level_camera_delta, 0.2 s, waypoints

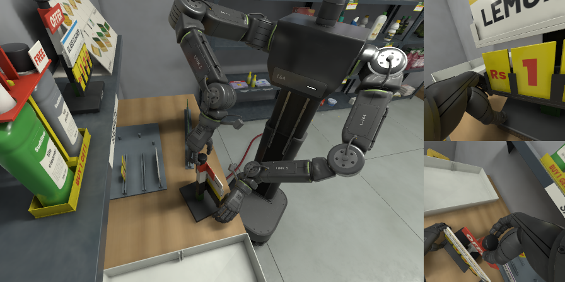R 6 488 428, 13 98 13, -73 18 -66, 37, tips 12 14 105, 20 63 105, 4 64 105, -8 35 49, -18 35 44. L 73 720 367, -58 81 -10, 23 28 93, 44, tips 12 -11 104, 18 -68 105, 3 -68 105, -10 -68 102, -23 -70 91. Base. Camera 1609, 5 70 72, 100 -7 0

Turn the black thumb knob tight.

R499500500499427500501t500500500i500501500m501500500r500499505l501498504 L500503500500500500505t495505500i500500499m500500500r500500500 B500500500
